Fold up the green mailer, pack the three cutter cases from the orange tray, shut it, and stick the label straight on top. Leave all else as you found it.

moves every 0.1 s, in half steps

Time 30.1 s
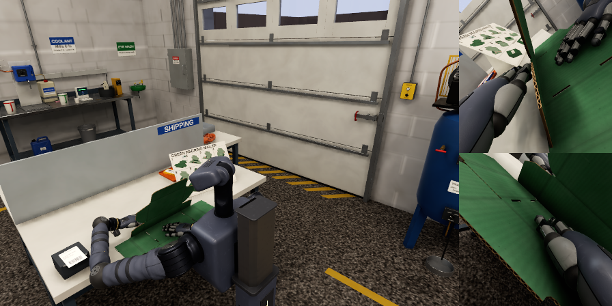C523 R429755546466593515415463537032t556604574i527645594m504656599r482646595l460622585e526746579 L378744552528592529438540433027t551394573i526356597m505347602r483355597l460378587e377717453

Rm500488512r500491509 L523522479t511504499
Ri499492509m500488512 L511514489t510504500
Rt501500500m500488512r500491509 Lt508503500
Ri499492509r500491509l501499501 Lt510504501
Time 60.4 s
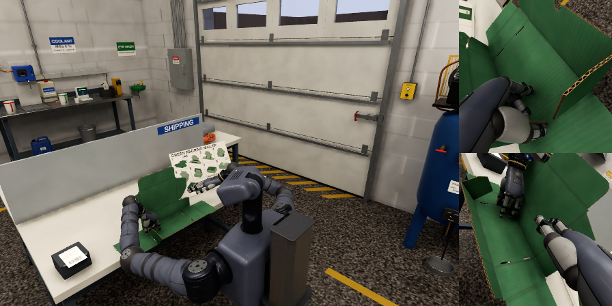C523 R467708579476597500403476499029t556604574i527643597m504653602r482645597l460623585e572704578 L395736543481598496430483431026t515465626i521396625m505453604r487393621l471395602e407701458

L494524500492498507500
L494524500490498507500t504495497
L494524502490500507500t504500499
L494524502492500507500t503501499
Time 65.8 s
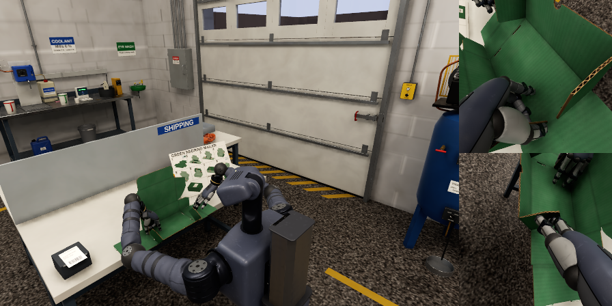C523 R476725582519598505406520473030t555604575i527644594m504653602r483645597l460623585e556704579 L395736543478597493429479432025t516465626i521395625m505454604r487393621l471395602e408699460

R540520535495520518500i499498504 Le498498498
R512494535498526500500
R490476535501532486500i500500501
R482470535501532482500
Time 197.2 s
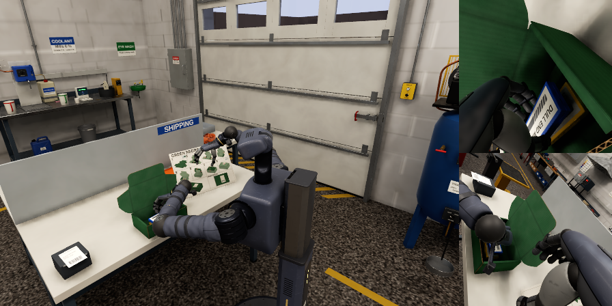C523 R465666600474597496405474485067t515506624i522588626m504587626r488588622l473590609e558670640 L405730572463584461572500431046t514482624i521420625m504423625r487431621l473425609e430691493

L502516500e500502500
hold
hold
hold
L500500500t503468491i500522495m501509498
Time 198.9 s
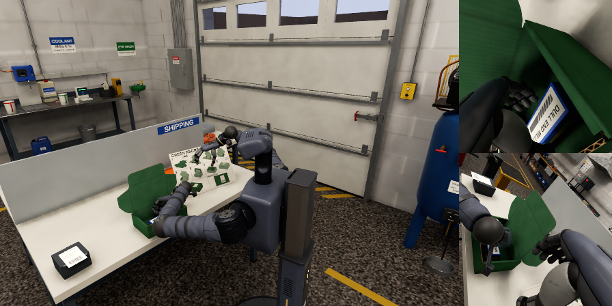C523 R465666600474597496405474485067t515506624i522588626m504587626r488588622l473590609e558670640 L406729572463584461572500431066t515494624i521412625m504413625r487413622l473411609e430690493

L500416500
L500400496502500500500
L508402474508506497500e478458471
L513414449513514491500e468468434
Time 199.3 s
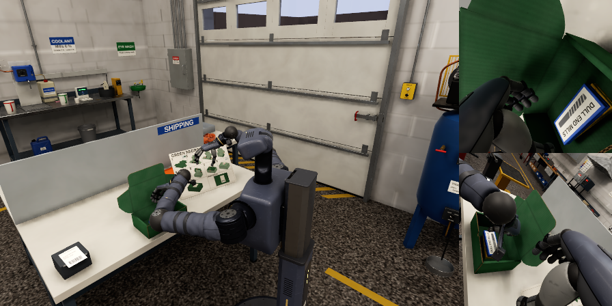C523 R465666600474597495405474485067t515506624i522588626m504587626r488588622l473590609e558670640 L406710570463586464571501429066t515494624i521413625m504413625r487412622l473410609e427681491

L515422427519520485500e466482404
L517426417523524483500
L519430415523524483500
L521432415523524483500
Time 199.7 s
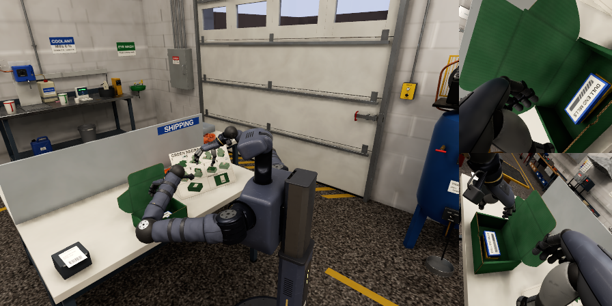C523 R465666599474597496405474485067t515506624i522588626m504587626r488588622l473590609e558670640 L410693554468594485558507419066t515494624i521413625m504413625r487412622l473410609e421679469

L519430415523524483500
L519430415523524483500
L519432415523524483500
L519432417523524481500
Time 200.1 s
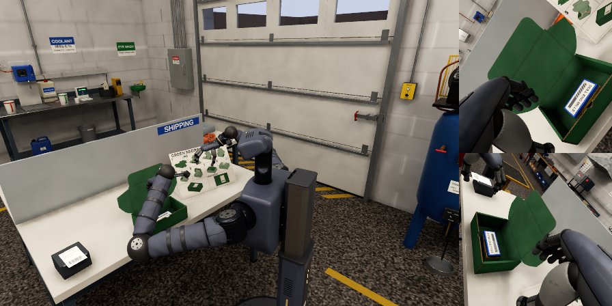C523 R465666600474597495405474485067t515506624i522588626m504587626r488588622l473590609e558670640 L415678536478597507544516412066t515494624i521413625m504413625r487412622l473410609e422679445

L517432417523524481500
L517436423523522483500
L511460451515514489500
L503486482
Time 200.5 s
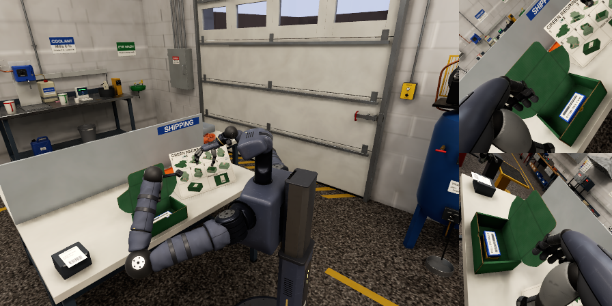C523 R465665599474597496405474485067t515506624i522588626m504587626r488588622l473590609e558670640 L419666521490596524532526409066t515494624i521413625m504413625r487412622l473410609e427678428

hold
hold
L500500502500500500500
hold
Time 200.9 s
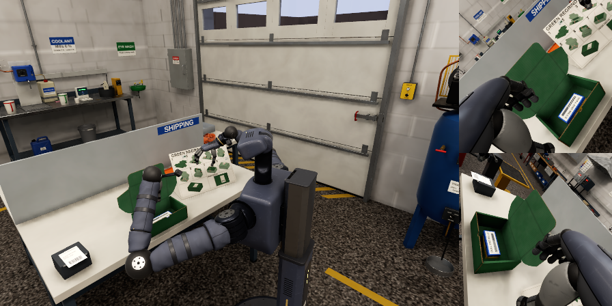C523 R465666600474597496405474485067t515506624i522588626m504587626r488588622l473590609e558670640 L419665522491597524532526409066t515494624i521413625m504413625r487412622l473410609e427678428

B498500497
B493500487
B486500473
R508498501 B478501459
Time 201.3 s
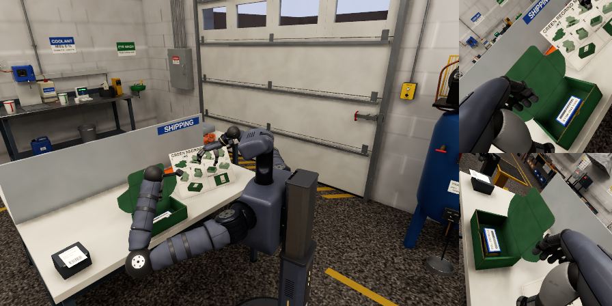C523 R470666601475597497404474488067t515506624i522588626m504587626r488588622l473590609e565670637 L422666525492597525529526408066t515494624i521413625m504413625r487412622l473410609e427678431

B471501447
L506498500 B466502438
R504498498 B463502432
L502500500 B460503427
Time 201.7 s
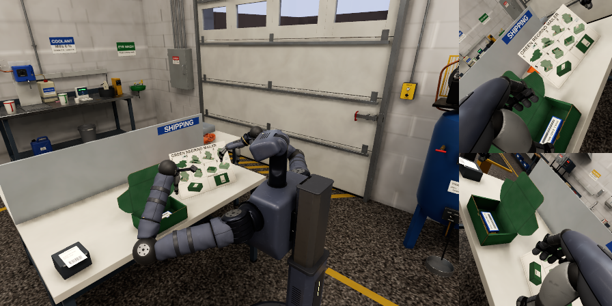C523 R503666605474597501404474506067t515506624i522588626m504587626r488588622l473590609e602670623 L441666539497597526512526404066t515494624i521413625m504413625r487412622l473410609e428678445

B459503426
L502498498 B460503427
B463503432
B466502439
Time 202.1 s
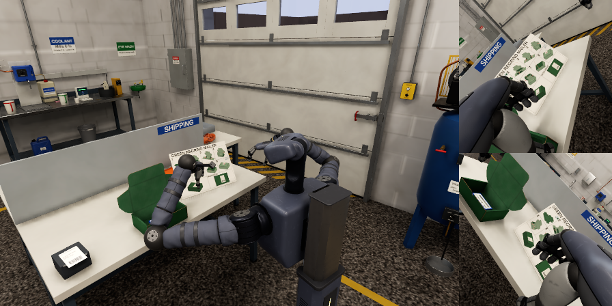C523 R542665601475596507407474527067t515506624i522588626m504587626r488588622l473590609e642670597 L467665550502597526490526404066t515494624i521413625m504413625r487412622l473410609e433678463

B471502449
B477501459
R496500502 L496500500 B484501471
B491501485
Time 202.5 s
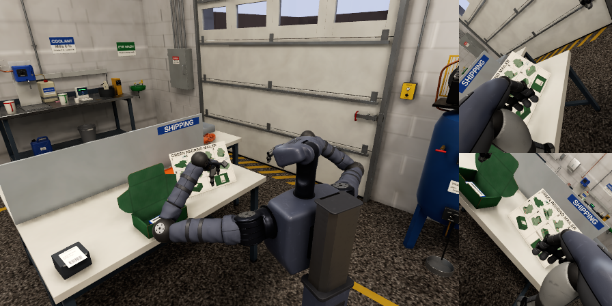C523 R564665594476596510412474539067t515506624i522588626m504587626r488588622l473590609e662670578 L483665554506597526477526406066t515494624i521413625m504413625r487412622l473410609e437678472

R494502504 L494502502 B498501494
B504501494
B508501486
B512500476
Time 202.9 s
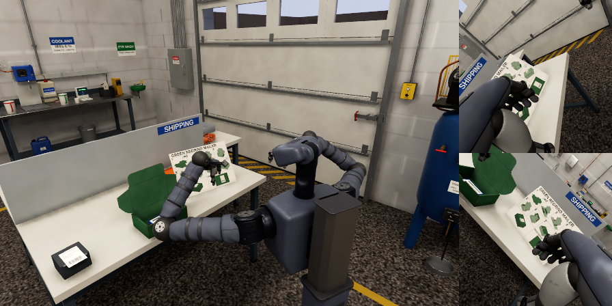C523 R565666596476597511413474541067t515506624i522588626m504587626r488588622l473590609e664670577 L483665557507596525475526407066t515494624i521413625m504413625r487412622l473410609e437678475

L504500502 B516500468
R504500502 B520500462
B523500456
L500502502 B527499449
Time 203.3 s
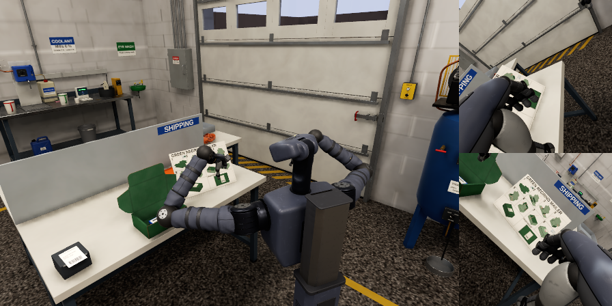C523 R576665604478597513417474550067t515506624i522588626m504587626r488588622l473590609e672670575 L490665574509597525466526410066t515494624i521413625m504413625r487412622l473410609e436678498

B530499442
B533498436
B536498431
R502500500 B538497427
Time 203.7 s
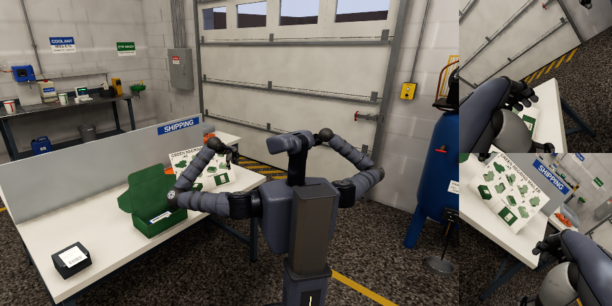C523 R596665615480597517428474564067t515506624i522588626m504587626r488588622l473590609e685670569 L506665601513597522450526418066t515494624i521413625m504413625r487412622l473410609e439678536

L502500502 B540497424
B542497421
B543496419
R502502500 B544496416
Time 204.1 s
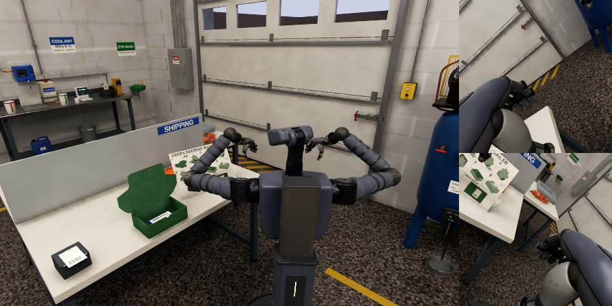C523 R620665623484597521442474577067t515506624i522588626m504587626r488588622l473590609e700670557 L529665628518597519434526429066t515494624i521413625m504413625r487412622l473410609e453678584

B545496417
R502500498 L502498498 B546496417
B546496417
B545496419
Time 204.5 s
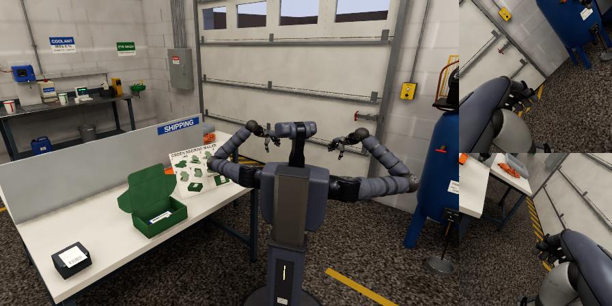C523 R656666625491597524467474591067t515506624i522588626m504587626r488588622l473590609e713670542 L571665656522597513417526451066t515494624i521413625m504413625r487412622l473410609e480678631

B544496421
B543496423
B541496426
B539496430
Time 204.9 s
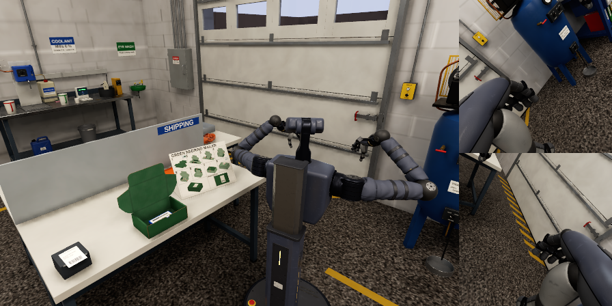C523 R686666619497597526490474596067t515506624i522588626m504587626r488588622l473590609e720670524 L611665670525597507407526473066t515494624i521413625m504413625r487412622l473410609e517678667

B537497435
B535497440
B532497444
L498500500 B528497449
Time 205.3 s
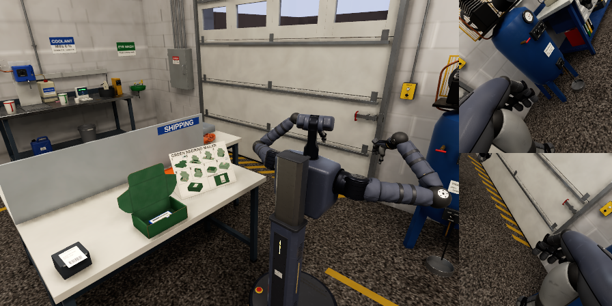C523 R709666609502597526509474596067t515506624i522588626m504587626r488588622l473590609e724670509 L645665673526597502404526492066t515494624i521413625m504413625r487412622l473410609e552678690

B525498457
L496498498 B522498463
R496498502 B518498469
B514498475
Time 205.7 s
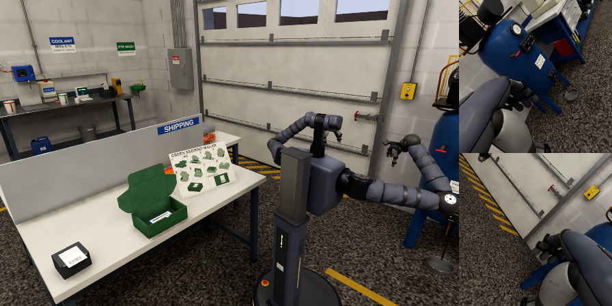C523 R721666601505597526520474594067t515506624i522588626m504587626r488588622l473590609e724670500 L665665673526597499403526503066t515494624i521413625m504413625r487412622l473410609e576678700

L496498500 B510499482
R498498500 B506499489
B502499495
hold
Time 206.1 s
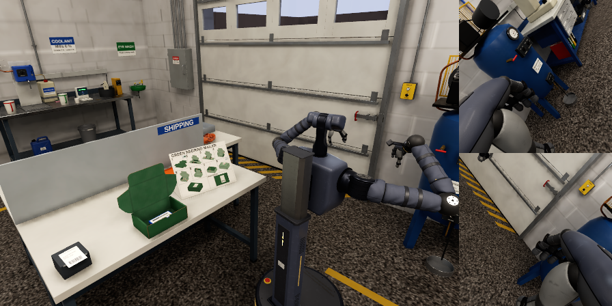C523 R725666599506597525524474594067t515506624i522588626m504587626r488588622l473590609e725670498 L672665672526597498404526507066t515494624i521413625m504413625r487412622l473410609e583678702

L498500500
hold
hold
hold
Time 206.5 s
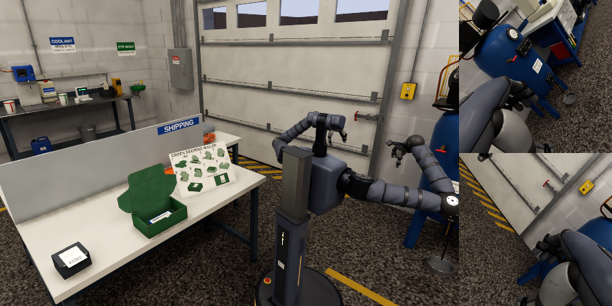C523 R725666598506597525524474593067t515506624i522588626m504587626r488588622l473590609e725670498 L672665672526597498404526507066t515494624i521413625m504413625r487412622l473410609e583678702

hold
hold
B500500500
B502500502
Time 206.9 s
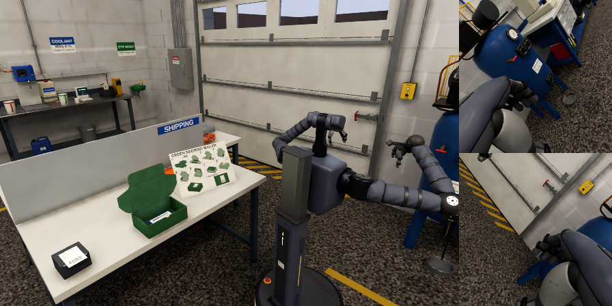C523 R725666598506597525524474593067t515506624i522588626m504587626r488588622l473590609e724670497 L672665672526597498404526507066t515494624i521413625m504413625r487412622l473410609e583678702

B507500506
B512500511
B516500517
B520501523
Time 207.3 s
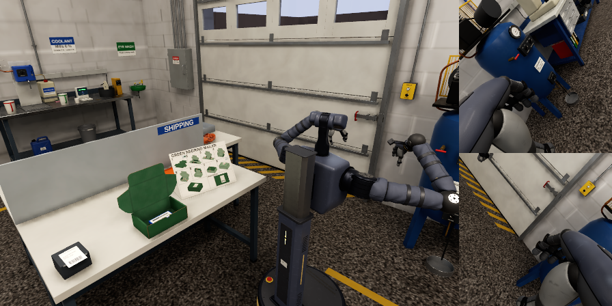C523 R729666604506597526523474594067t515506624i522588626m504587626r488588622l473590609e729670502 L675665676526597499404526505066t515494624i521413625m504413625r487412622l473410609e585678705

L498500502 B525501527
R500500502 B530501531
B534502535
R502502504 B538502539
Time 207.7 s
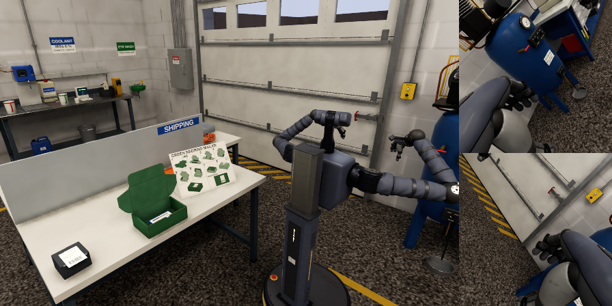C523 R737666622504596526515474595067t515506624i522588626m504587626r488588622l473590609e744670519 L676665690526597501403526498066t515494624i521413625m504413625r487412622l473410609e585678711

B542503540
B546503543
B549503545
B553504545
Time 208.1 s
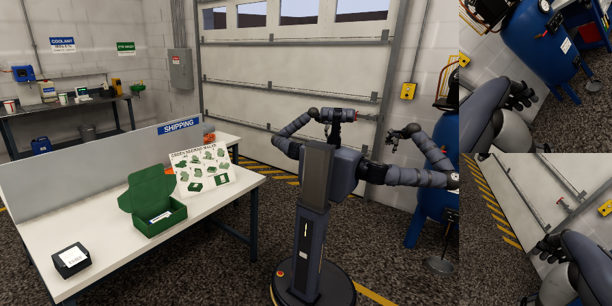C523 R744666651501597526503474596067t515506624i522588626m504587626r488588622l473590609e764670549 L677665711526597504405526486066t515494624i521413625m504413625r487412622l473410609e583678720

B556504548
B559504548
B562504549
B565505551
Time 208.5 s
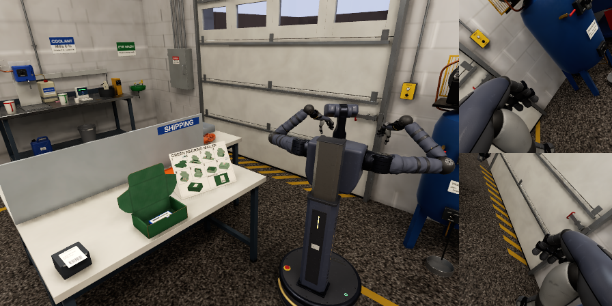C523 R750666689496597526488474596067t515506624i522588626m504587626r488588622l473590609e784670590 L673665738525597508408526471066t515494624i521413625m504413625r487412622l473410609e580678732

B567505553
B568505552
B570505552
L498500500 B572505554
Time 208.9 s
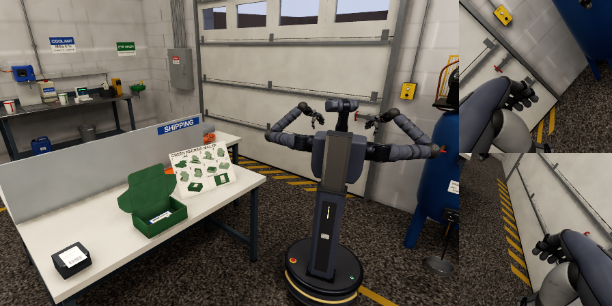C523 R749666733492597525472474592067t515506624i522588626m504587626r488588622l473590609e800670640 L666665767523597512414526456066t515494624i521413625m504413625r487412622l473410609e575678745

B573505555
B573505557
B573505557
B574505557
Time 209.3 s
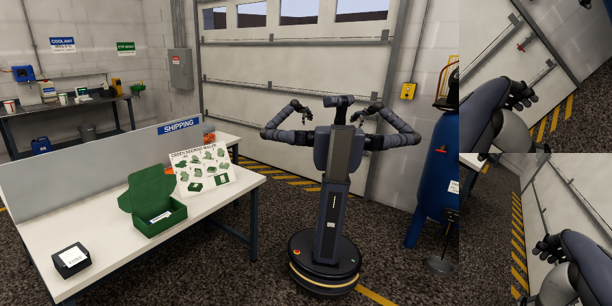C523 R742666773488597523457474586067t515506624i522588626m504587626r488588622l473590609e808670697 L654665794521597516423526442066t515494624i521413625m504413625r487412622l473410609e567678758

B574505557
B574505557
B573505555
B572504554
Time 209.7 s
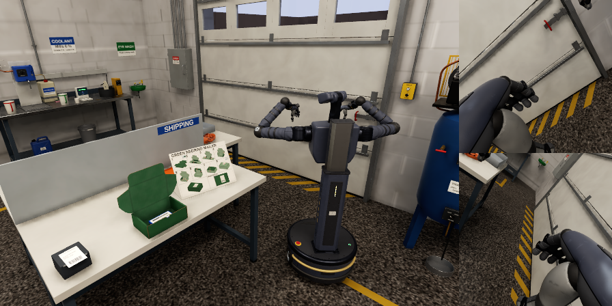C523 R723666822483597520440474576067t515506624i522588626m504587626r488588622l473590609e804670754 L633665824517597520436526427066t515494624i521413625m504413625r487412622l473410609e556678770

B570504552
B568504552
B567504551
B565503548
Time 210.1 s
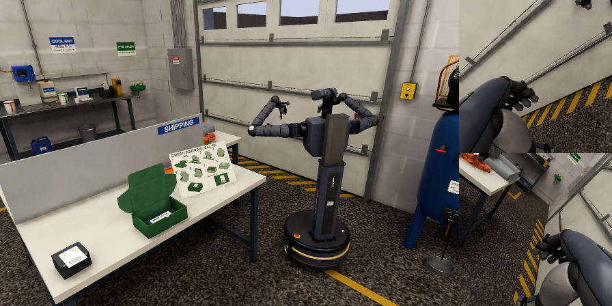C523 R700666859480597517428474564067t515506624i522588626m504587626r488588622l473590609e791670807 L610665845513597522450526417066t515494624i521413625m504413625r487412622l473410609e544678778

B563503545
B560502544
B557502543
B554502541
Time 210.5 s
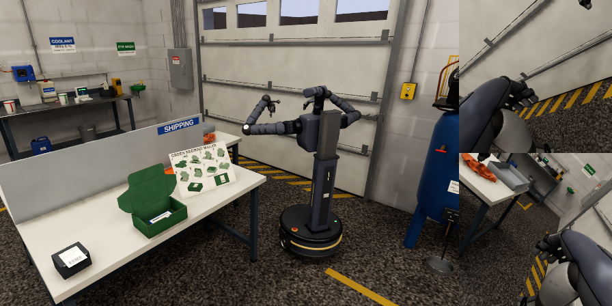C523 R676666887478597514419474553067t515506624i522588626m504587626r488588622l473590609e773670849 L589665860510597524462526411066t515494624i521413625m504413625r487412622l473410609e533678785

B551502539
B548501535
B544501532
B540501530
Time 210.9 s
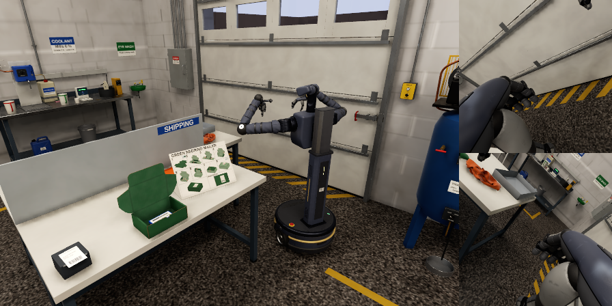C523 R654666907477597511414474543067t515506624i522588626m504587626r488588622l473590609e754670882 L571666870507597525473526407066t515494624i521413625m504413625r487412622l473410609e524678789

B536501528
B532500524
R502498498 B527500520
B523500517
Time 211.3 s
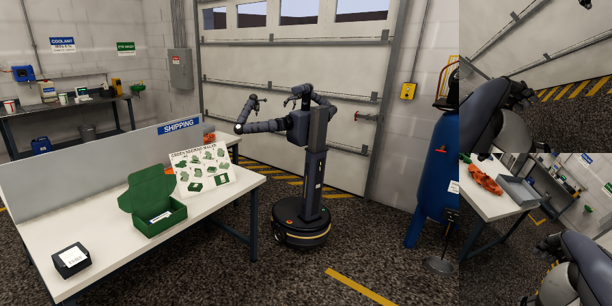C523 R638666918476597510411474537067t515506624i522588626m504587626r488588622l473590609e740670902 L558666875505597525480526406066t515494624i521413625m504413625r487412622l473410609e517678791

L504498500 B519500515
B514500512
B510500509
B505500506
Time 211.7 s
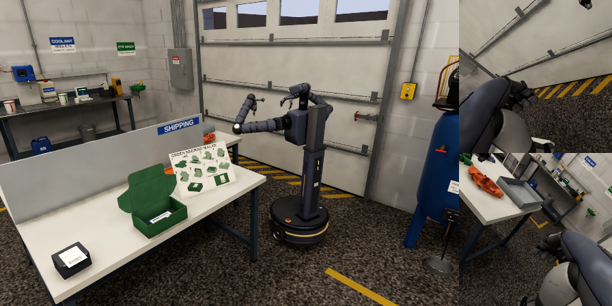C523 R632666923476597509410474534067t515506624i522588626m504587626r488588622l473590609e733670910 L554666878505597526482526405066t515494624i521413625m504413625r487412622l473410609e514678793

hold
hold
B500500500
B501500502
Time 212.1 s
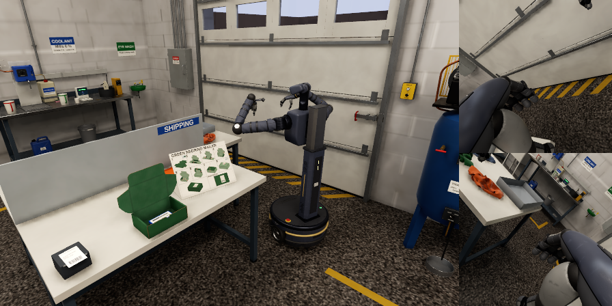C523 R632665922475597509410474534067t515506624i522588626m504587626r488588622l473590609e732670911 L554665877504597526483526405066t515494624i521413625m504413625r487412622l473410609e514678793

B501500507
B502500513
B503500519
B504500523
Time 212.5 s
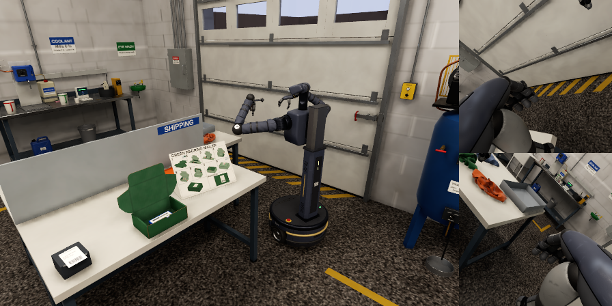C523 R626665922475597508408474530067t515506624i522588626m504587626r488588622l473590609e728670914 L550665874503597526487526404066t515494624i521413625m504413625r487412622l473410609e513678788

R498500500 B504500528
R498500500 B505500532
L500500498 B505500537
L498500498 B506500541
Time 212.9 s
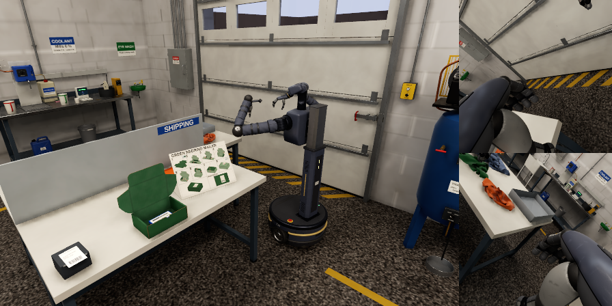C523 R612666921474597505406474521067t515506624i522588626m504587626r488588622l473590609e715670923 L541665865501597526497526404066t515494624i521413625m504413625r487412622l473410609e514678777

B507500546
R498500500 B508500551
B508500555
B509501558
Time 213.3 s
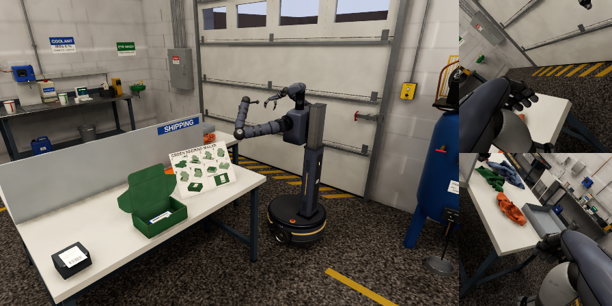C523 R590666916474597501404474505067t515506624i522588626m504587626r488588622l473590609e692670934 L529665849496597526512526404066t515494624i521413625m504413625r487412622l473410609e516678758

L500500498 B509501562
L500500498 B510501565
B510501568
B511501571
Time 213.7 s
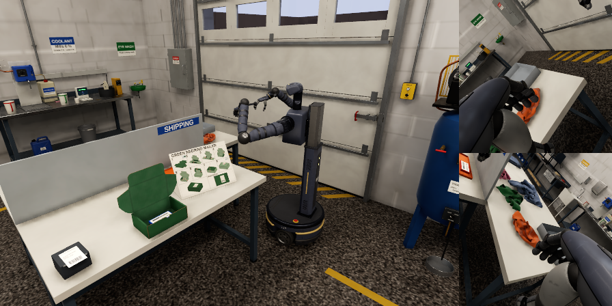C523 R564666904474597496405474485067t515506624i522588626m504587626r488588622l473590609e661670943 L518665826491597525532526409066t515494624i521413625m504413625r487412622l473410609e524678735

B511501574
L500500498 B511501577
B512501579
R500498498 B512501580
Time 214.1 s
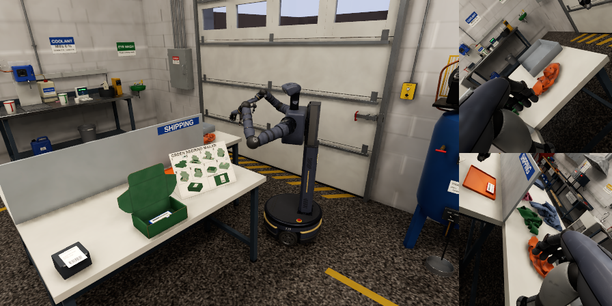C523 R538666884476597490411474463067t515506624i522588626m504587626r488588622l473590609e624670945 L512665797486597522552526419066t515494624i521413625m504413625r487412622l473410609e539678711

B512501581
R500500498 B512501583
B513501585
B513501585
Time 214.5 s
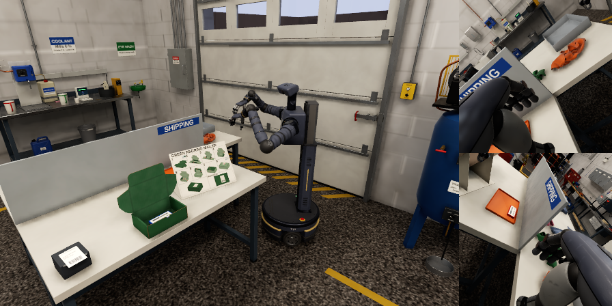C523 R516666856479597484423474442067t515506624i522588626m504587626r488588622l473590609e583670937 L513665766481597517571526435066t515494624i521413625m504413625r487412622l473410609e561678689

B513502585
B512502585
B512502584
B512502583
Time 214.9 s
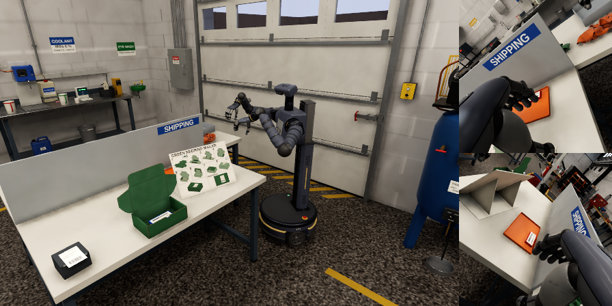C523 R501666823484597479441474423067t515506624i522588626m504587626r488588622l473590609e545670919 L522665735477597512586526456066t515494624i521413625m504413625r487412622l473410609e588678674

B513502583
B513502581
B512502579
B511502578
